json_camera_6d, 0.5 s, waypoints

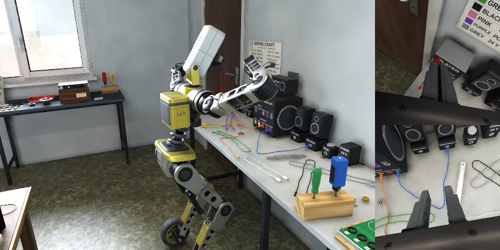R 420 -155 1500, 56 68 48, 40 29 -87, 23. L 273 -448 2260, 59 42 69, 67 22 -71, 2. Base. Camera 698, -4 -94 -33
{"right": {"position": [0.420, -0.155, 1.500], "rotation": [0.729, -0.675, 0.111, 0.400, 0.288, -0.870], "gripper": 0.023}, "left": {"position": [0.273, -0.448, 2.260], "rotation": [0.451, -0.879, 0.153, 0.670, 0.221, -0.708], "gripper": 0.002}, "base": [0.000, 0.000, 0.000]}

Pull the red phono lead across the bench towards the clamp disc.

{"right": {"position": [0.420, -0.155, 1.500], "rotation": [0.729, -0.675, 0.111, 0.400, 0.288, -0.870], "gripper": 0.023}, "left": {"position": [0.273, -0.448, 2.260], "rotation": [0.452, -0.879, 0.152, 0.670, 0.221, -0.708], "gripper": 0.000}, "base": [0.000, 0.000, 0.000]}
